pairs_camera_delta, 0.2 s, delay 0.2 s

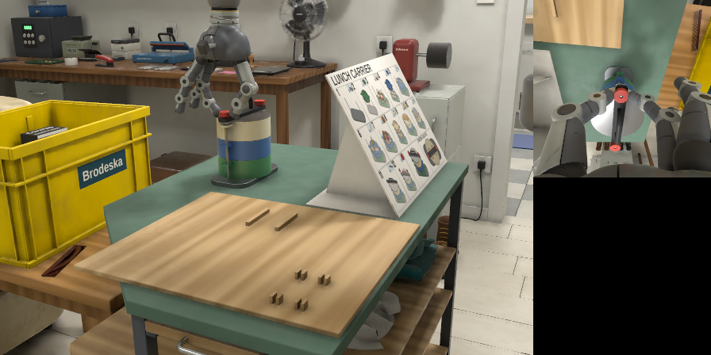R -91 -152 1285, -2 95 32, -90 -16 41, 22, tips 0 -26 175, 30 94 176, 0 20 178, -30 96 176. Base. Camera 415, -2 -95 -30

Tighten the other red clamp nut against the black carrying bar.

position x=+17 y=-39 z=-23 rotation rx=+0.0 ry=+0.5 rz=+0.1 grip=+10 thumb thumb_x=+0 thumb_y=-8 thumb_z=+0 index index_x=+0 index_y=+8 index_z=-4 middle middle_x=+0 middle_y=+9 middle_z=+0 ring ring_x=+0 ring_y=+8 ring_z=-4 | base forward=+0 left=+0 turn_left=+0.0
